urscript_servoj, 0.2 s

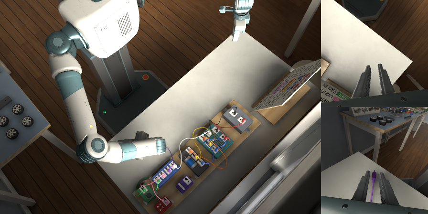R joints 77 27 -126 89 -74 97 -153, 388 -306 30, -68 -46 -57, -56 83 0, 26. L joints 99 84 -107 124 86 -83 85, 426 474 212, 0 0 -100, -71 71 0, 21. Torso joints 798. Base. Camera 937 -375 1589, -33 21 -92, 68 73 -7
servoj([1.3493, 0.4736, -2.2027, 1.5512, -1.2993, 1.6850, -2.6669]) # right
rq_move(204) # right
servoj([1.7337, 1.4707, -1.8685, 2.1644, 1.5079, -1.4454, 1.4798]) # left
rq_move(213) # left
set_torso([0.798])
set_base([0.000, 0.000, 0.0000])

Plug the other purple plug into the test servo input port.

servoj([1.3310, 0.4789, -2.2082, 1.5495, -1.3121, 1.6720, -2.6660]) # right
servoj([1.7333, 1.4707, -1.8688, 2.1635, 1.5077, -1.4451, 1.4792]) # left
set_base([0.000, 0.000, -0.0002])
